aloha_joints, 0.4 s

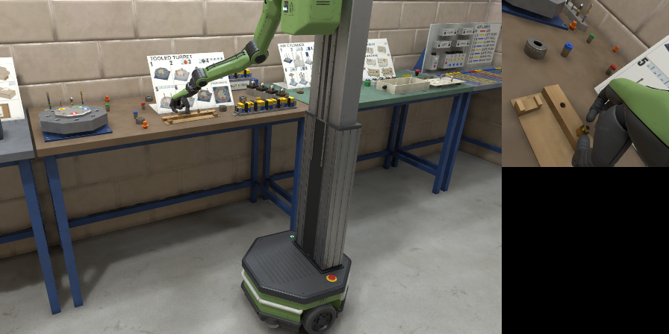R joints -4 34 71 -45 60, 415 -507 882, 3 -4 -100, 63 -78 5, 13, tips 17 27 106, 17 66 108, 6 43 74, -10 40 66. Torso joints 928. Base. Camera 903 1381 1472, -38 -83 -41, -91 41 3
[-0.066, 0.596, 1.241, -0.777, 1.055, 0.13, 0.017, 0.027, 0.106, 0.017, 0.066, 0.108, 0.006, 0.043, 0.074, -0.010, 0.040, 0.066, 0.928, 0.000, 0.000, 0.000]

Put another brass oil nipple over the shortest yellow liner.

[-0.049, 0.583, 1.197, -0.743, 1.040, 0.08, 0.017, 0.031, 0.105, 0.019, 0.061, 0.107, 0.005, 0.043, 0.074, -0.010, 0.040, 0.065, 0.928, 0.000, 0.000, 0.000]
